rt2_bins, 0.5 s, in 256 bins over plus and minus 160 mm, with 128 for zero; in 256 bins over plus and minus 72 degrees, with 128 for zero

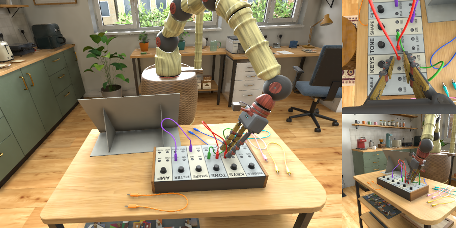R 635 214 96, 0 -46 -89, -100 1 0, 26. Base. Camera 1210 -8 576, -88 1 -48, 3 100 -4

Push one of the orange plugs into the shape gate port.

0 128 139 131 128 128 128 204 128 128 128
